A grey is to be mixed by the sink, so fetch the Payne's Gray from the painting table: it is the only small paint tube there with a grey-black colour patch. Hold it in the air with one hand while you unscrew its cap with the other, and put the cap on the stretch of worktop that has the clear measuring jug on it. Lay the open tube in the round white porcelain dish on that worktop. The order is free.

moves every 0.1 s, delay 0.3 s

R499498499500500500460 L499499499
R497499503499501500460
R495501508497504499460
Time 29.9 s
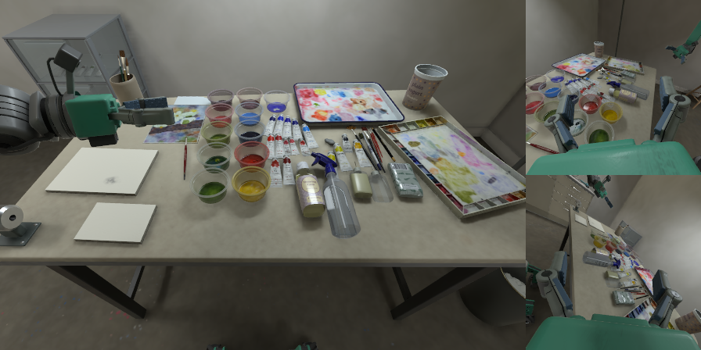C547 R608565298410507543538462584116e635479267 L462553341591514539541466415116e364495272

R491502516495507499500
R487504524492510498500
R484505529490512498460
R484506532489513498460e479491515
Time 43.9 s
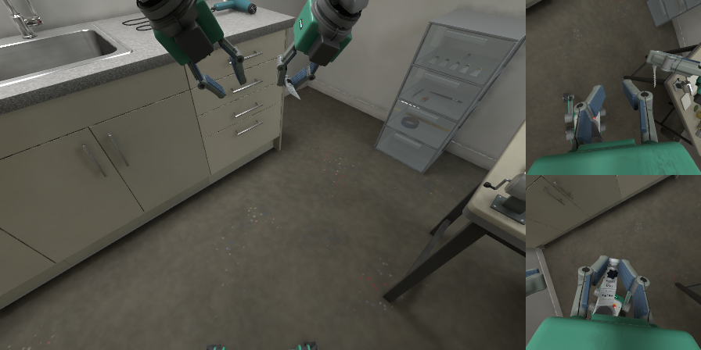C547 R514551364461586534592536516017e589471291 L487544348536586535585454525031e410462276

B538530533
B541532536
B544534539
B547538542
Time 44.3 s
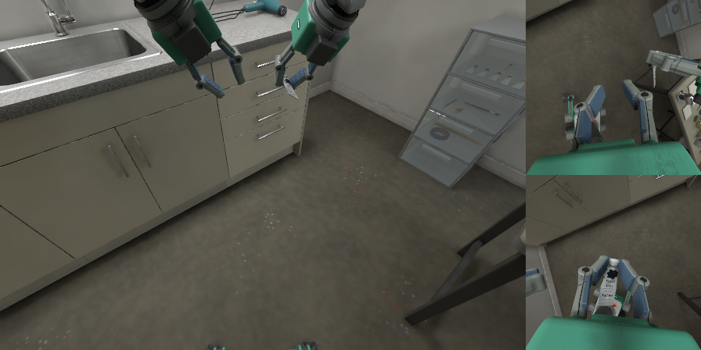C547 R513551364462586534592535516017e589471291 L487545348537586535585454525031e410462275

B550540544
B552542545
B553543547
B554544548
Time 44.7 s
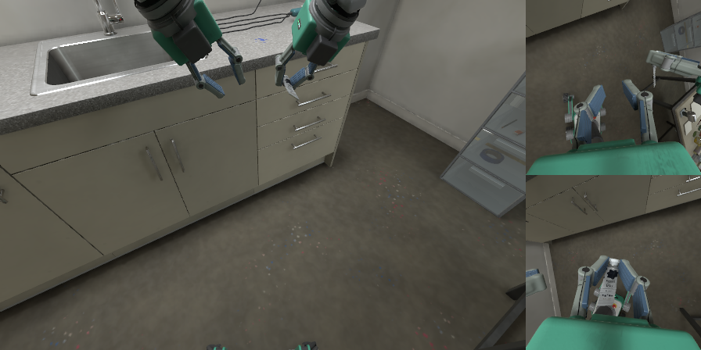C547 R513551364461586534592535516017e589471290 L487545348537586535585454525031e410462275

B555545549
B556546550
B556546550
B556546550
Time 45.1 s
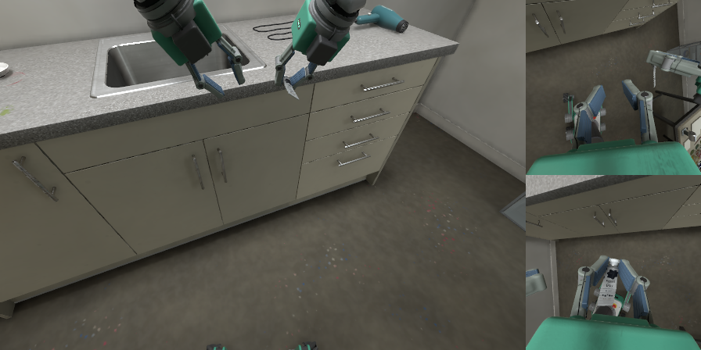C547 R513551364462586534592535516017e589471290 L487545348537586535585454525031e410462275

B554545549
B553543547
B551541545
B550540544
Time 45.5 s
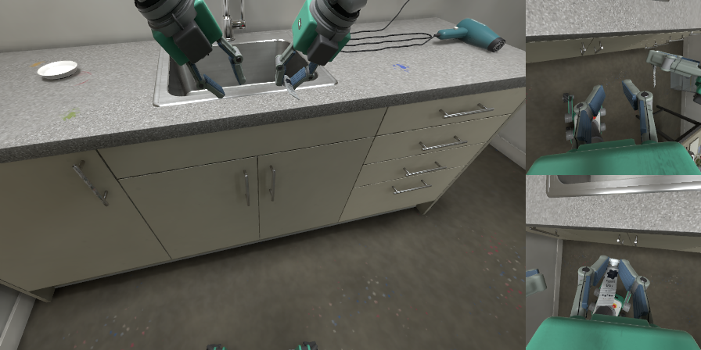C547 R514551364462586533592535516017e586471294 L487545348537586535585454525031e407462276

B547538542
B545536539
B542533537
B538530534
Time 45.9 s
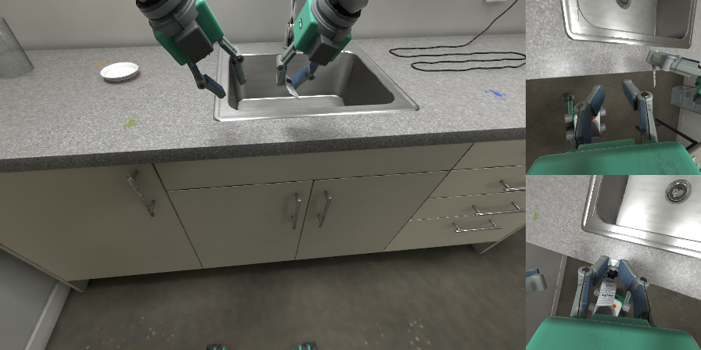C547 R514551364462586534592535516017e590471290 L488545348537586535585454524031e412462275

B534527530
B530524526
B526520523
L502498498 B521516519
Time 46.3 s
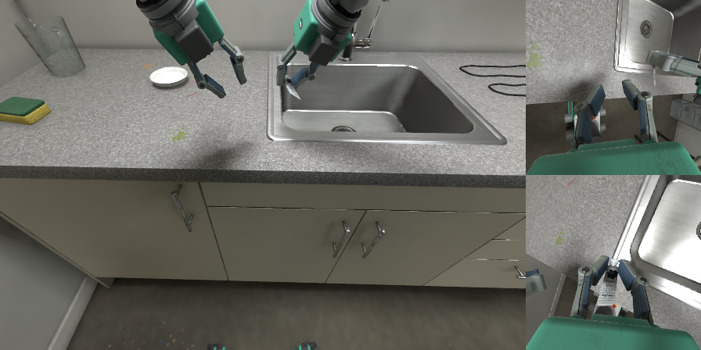C547 R514551364462586533592535516017e589471292 L488545348537586535585453525031e410462276

B516513515
B512509510
B507505506
hold
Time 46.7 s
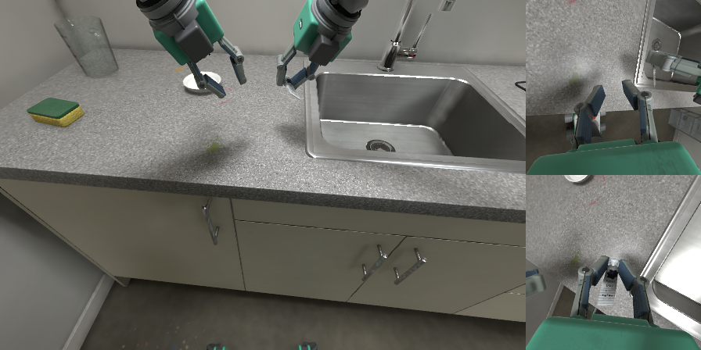C547 R514551364462586534592535516017e591471290 L488545348537586535585453525031e413462275

hold
hold
hold
hold
